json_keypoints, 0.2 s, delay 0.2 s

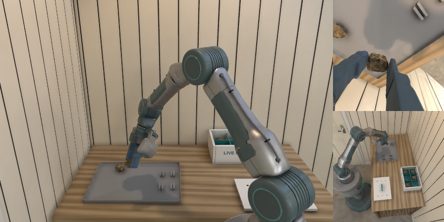R 281 565 126, -23 23 -95, -69 -72 0, 43. Base. Camera -646 42 755, 87 35 -35, 37 -93 -2
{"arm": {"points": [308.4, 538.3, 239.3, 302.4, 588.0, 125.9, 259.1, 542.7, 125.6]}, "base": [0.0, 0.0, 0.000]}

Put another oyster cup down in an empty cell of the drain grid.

{"arm": {"points": [393.1, 449.2, 257.9, 389.9, 495.6, 143.9, 347.4, 460.8, 144.1]}, "base": [-0.1, 0.0, 0.000]}
